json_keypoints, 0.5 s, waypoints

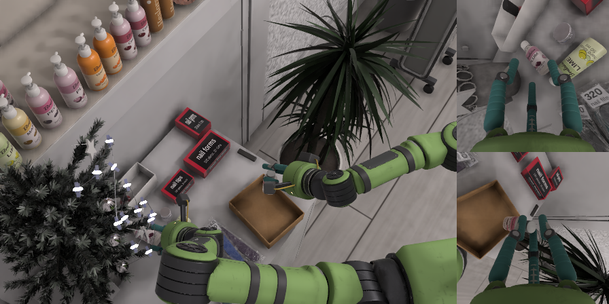R 434 283 817, 58 50 -65, 49 42 76, 25. L 350 591 729, 44 58 -68, 48 -80 -36, 56. Camera -92 440 1891, 49 -5 -87, -15 -99 -3
{"right": {"points": [364.5, 224.0, 894.8, 423.2, 274.1, 800.2, 445.2, 292.8, 834.3]}, "left": {"points": [297.0, 521.4, 811.2, 368.6, 560.5, 715.4, 332.0, 620.9, 742.7]}}

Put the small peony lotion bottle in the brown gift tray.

{"right": {"points": [364.4, 224.3, 871.8, 425.9, 276.6, 781.4, 442.4, 290.7, 807.0]}, "left": {"points": [309.5, 534.9, 793.7, 380.5, 575.0, 697.8, 343.4, 634.9, 725.3]}}
